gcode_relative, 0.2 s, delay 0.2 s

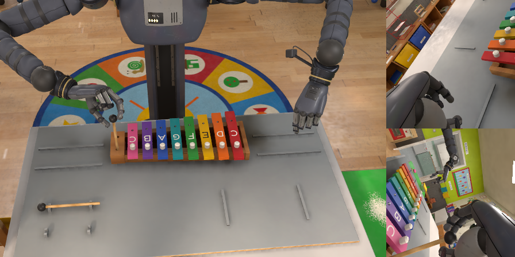R 495 -155 174, 59 49 -65, -14 85 51, 27, tips 14 23 125, 24 64 125, 6 67 125, -10 41 64, -22 40 58. L 522 375 140, 0 0 -100, -84 55 0, 14, tips 15 -27 124, 15 -68 126, 6 -43 74, -10 -40 66, -22 -39 59. Camera 1476 -10 1104, -70 6 -71, 7 100 1

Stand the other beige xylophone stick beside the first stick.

T1 G91 G1 X-7.2 Y-6.1 Z7.7 A0.0 B0.0 C0.0 S29.9
